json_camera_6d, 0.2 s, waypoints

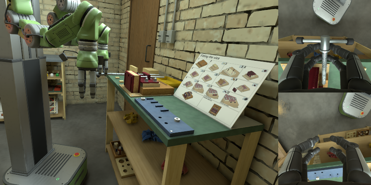R -186 0 612, -9 95 29, -21 -31 93, 27, tips 18 -22 147, 18 22 147, -18 22 147, -18 -22 147. L -237 -123 1074, -9 95 30, -36 -32 88, 18, tips 18 17 146, 18 -17 146, -18 -12 146, -18 13 146. Base. Camera 1153, 8 -95 -29
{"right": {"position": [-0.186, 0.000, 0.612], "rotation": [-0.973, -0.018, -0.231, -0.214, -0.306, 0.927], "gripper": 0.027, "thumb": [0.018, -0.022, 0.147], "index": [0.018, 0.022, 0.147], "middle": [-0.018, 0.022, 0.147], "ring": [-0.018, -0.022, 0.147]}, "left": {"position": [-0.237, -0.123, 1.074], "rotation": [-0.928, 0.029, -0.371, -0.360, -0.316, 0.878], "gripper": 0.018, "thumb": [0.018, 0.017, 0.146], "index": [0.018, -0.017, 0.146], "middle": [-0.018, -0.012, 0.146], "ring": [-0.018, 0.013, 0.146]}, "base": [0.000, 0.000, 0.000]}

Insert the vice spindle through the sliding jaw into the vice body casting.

{"right": {"position": [-0.186, -0.001, 0.612], "rotation": [-0.972, -0.016, -0.234, -0.219, -0.302, 0.928], "gripper": 0.028, "thumb": [0.018, -0.022, 0.147], "index": [0.018, 0.022, 0.147], "middle": [-0.018, 0.022, 0.147], "ring": [-0.018, -0.022, 0.147]}, "left": {"position": [-0.237, -0.109, 0.995], "rotation": [-0.930, 0.036, -0.366, -0.359, -0.306, 0.882], "gripper": 0.004, "thumb": [0.018, 0.003, 0.140], "index": [0.018, 0.004, 0.137], "middle": [-0.018, 0.010, 0.135], "ring": [-0.018, -0.009, 0.136]}, "base": [0.000, 0.000, 0.000]}
